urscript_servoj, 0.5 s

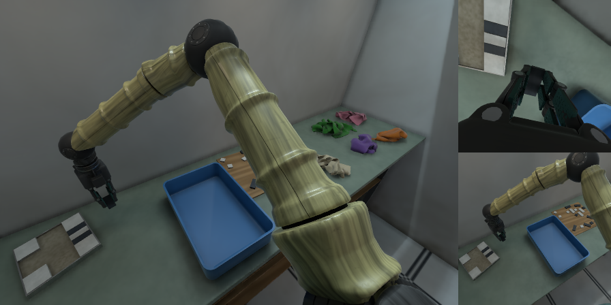R joints 120 10 45 92 -55 -56 47, 770 45 143, 0 0 -100, 21 -98 0, 25. Torso joints 663. Base. Camera 122 -50 706, 66 -46 -60, -57 -82 0
servoj([2.0968, 0.1788, 0.7913, 1.6060, -0.9634, -0.9729, 0.8120])
rq_move(197)
set_torso([0.663])
set_base([0.000, 0.000, 0.0000])

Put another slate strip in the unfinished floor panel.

servoj([2.0541, 0.0062, 0.8343, 1.5697, -0.9616, -0.9331, 0.9372])
rq_move(210)
set_torso([0.664])
